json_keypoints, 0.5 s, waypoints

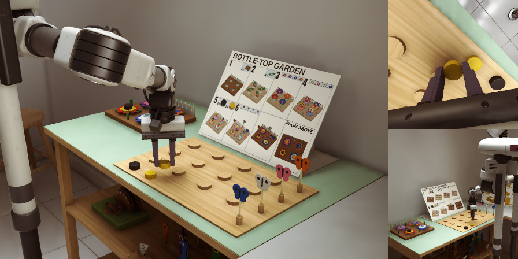R 496 -225 58, 0 -2 -100, -68 73 -1, 30. Base. Camera -360 -993 601, 73 57 -37, 61 -79 0
{"arm": {"points": [496.0, -223.4, 177.9, 513.0, -243.6, 58.2, 478.9, -206.8, 57.6]}, "base": [0.0, 0.0, 0.000]}

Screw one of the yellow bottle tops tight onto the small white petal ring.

{"arm": {"points": [569.1, -138.2, 187.9, 592.9, -141.5, 67.9, 545.9, -137.5, 67.8]}, "base": [-0.1, -0.1, 0.000]}
